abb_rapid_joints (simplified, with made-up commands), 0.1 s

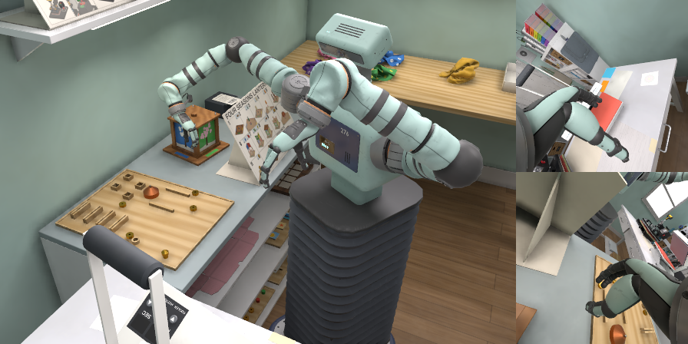R joints 84 105 -116 81 -56 92 28, 305 -536 147, -1 0 -100, -5 100 0, 35, tips 12 15 104, 20 63 105, 6 63 106. L joints 114 80 -65 97 131 -113 82, 470 259 512, 0 0 -100, -100 0 0, 81, tips 13 10 103, 18 -89 104, 3 -90 105. Torso joints 308. Base. Camera 952 886 1036, -46 -69 -55, -83 55 0
T_ROB_R: MoveAbsJ [84.1,104.6,-116.4,80.8,-56.2,91.9,27.9], v10, fine, tool0;
T_ROB_R: g_MoveTo 35.1;
T_ROB_R: Set_thumb [12.5,15.5,104.2];
T_ROB_R: Set_index [20.2,62.7,105.2];
T_ROB_R: Set_middle [5.7,63.5,105.6];
T_ROB_L: MoveAbsJ [113.9,79.7,-65.0,96.8,130.9,-113.2,81.7], v10, fine, tool0;
T_ROB_L: g_MoveTo 80.6;
T_ROB_L: Set_thumb [12.7,10.3,103.3];
T_ROB_L: Set_index [17.8,-89.0,104.3];
T_ROB_L: Set_middle [3.4,-89.5,105.2];
Set_torso [308.3];
Set_base [0.0,0.0,0.0];

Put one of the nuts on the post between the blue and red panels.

T_ROB_R: MoveAbsJ [82.1,98.7,-115.1,85.6,-55.0,84.8,29.6], v400, fine, tool0;
T_ROB_R: g_MoveTo 35.0;
T_ROB_R: Set_thumb [12.3,15.6,104.2];
T_ROB_R: Set_index [20.3,62.8,105.2];
T_ROB_R: Set_middle [5.8,63.6,105.5];
Set_base [-0.1,0.0,0.0];
